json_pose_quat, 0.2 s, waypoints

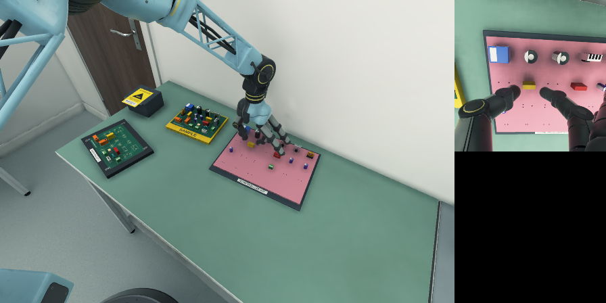R 708 -455 59, -2 -4 -100, -43 -90 4, 33, tips 0 -29 176, 30 124 157, 0 27 178, -30 124 157. Camera 96 -399 674, 66 4 -75, 7 -100 1
{"arm": {"position": [0.708, -0.455, 0.059], "rotation": [0.022, 0.976, -0.218, -0.004], "gripper": 0.033, "thumb": [0.000, -0.029, 0.176], "index": [0.030, 0.124, 0.157], "middle": [0.000, 0.027, 0.178], "ring": [-0.030, 0.124, 0.157]}}

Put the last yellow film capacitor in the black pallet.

{"arm": {"position": [0.708, -0.455, 0.044], "rotation": [0.021, 0.977, -0.210, -0.002], "thumb": [0.000, -0.030, 0.176], "ring": [-0.030, 0.123, 0.157]}}
